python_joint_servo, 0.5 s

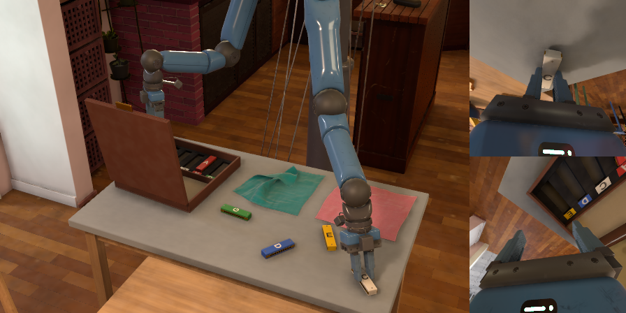R joints -13 17 90 -1 -104 13, 534 -110 926, 5 0 -100, 0 100 0, 94. L joints 72 25 53 -5 -54 11, 247 768 808, 6 40 -92, -99 15 0, 25. Torso joints 766. Base. Camera 1012 1687 1875, -34 -78 -52, -91 41 -2
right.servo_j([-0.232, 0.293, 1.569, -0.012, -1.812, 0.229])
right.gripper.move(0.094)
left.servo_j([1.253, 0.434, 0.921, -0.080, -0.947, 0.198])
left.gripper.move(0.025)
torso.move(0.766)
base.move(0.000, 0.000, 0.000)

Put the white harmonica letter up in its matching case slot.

right.servo_j([-0.233, 0.294, 1.567, -0.012, -1.812, 0.230])
left.servo_j([1.105, 0.287, 1.256, -0.264, -1.282, 0.413])
left.gripper.move(0.000)
